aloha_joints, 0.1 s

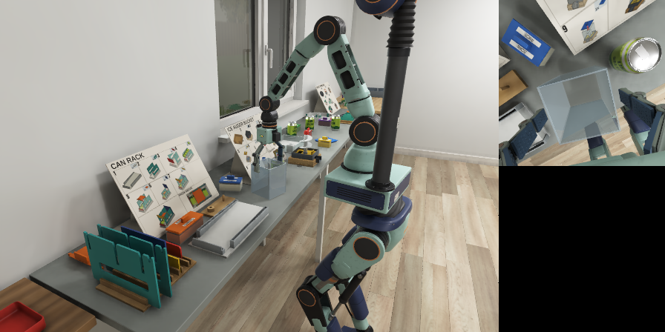R joints -14 20 -6 125 4 36 12, 409 62 119, 0 1 -100, -12 -99 -1, 138. Torso joints 361. Base. Camera -343 1124 620, 59 -73 -35, -78 -63 -2
[-0.251, 0.341, -0.106, 2.180, 0.073, 0.624, 0.211, 1.00, 0.361, 0.000, 0.000, 0.000]

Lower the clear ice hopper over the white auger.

[-0.249, 0.358, -0.104, 2.187, 0.077, 0.598, 0.208, 1.00, 0.361, 0.000, 0.000, 0.000]
